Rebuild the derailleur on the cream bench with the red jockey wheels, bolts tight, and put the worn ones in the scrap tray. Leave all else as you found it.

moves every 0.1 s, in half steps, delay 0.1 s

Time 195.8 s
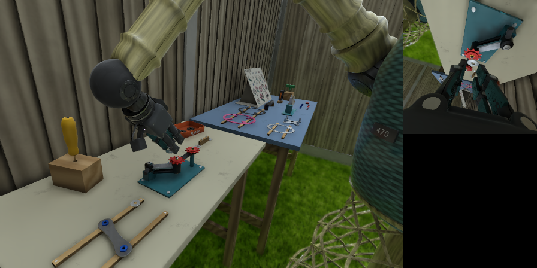C521 R485556379536573558415500552023e529430398

R516530524
R507530510
R502522501
R500512500
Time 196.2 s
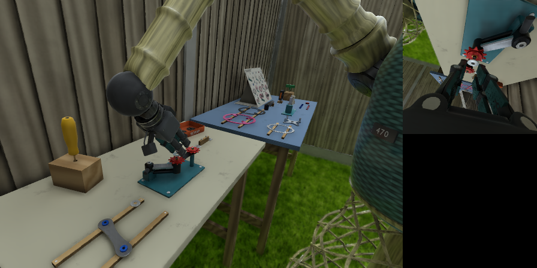C521 R488562384536573558415500552023e529430401

R500506500
hold
hold
R499504498
R499506498
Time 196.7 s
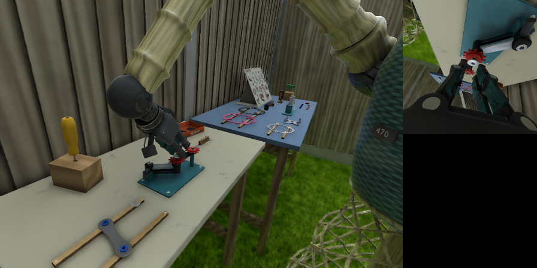C521 R488563384536573558415500553023e529431401

R502508499
R502506499
R500506500
hold
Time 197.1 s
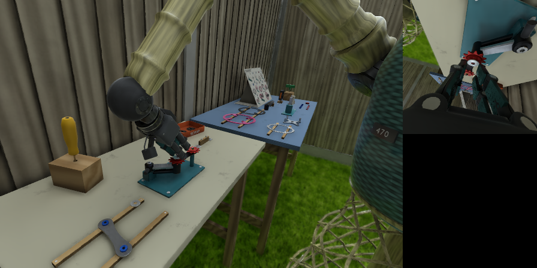C521 R488564384536573558415500552023e528432400

R500506500
hold
hold
hold
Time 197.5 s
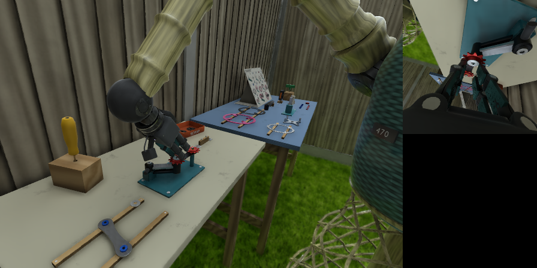C521 R488565384536573558415500552023e528432400

R500502500500500500504
hold
hold
hold
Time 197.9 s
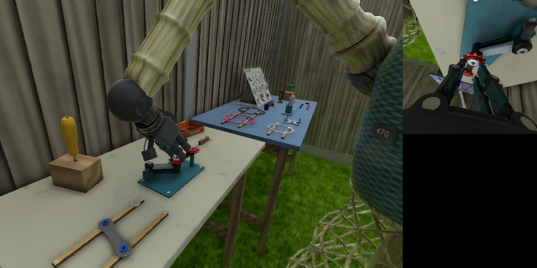C521 R488565384536573558415500552027e528432400

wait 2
R498476494e511486509
R492452486500500500507e517476507
R471458461e507490483
R453476433e492516459
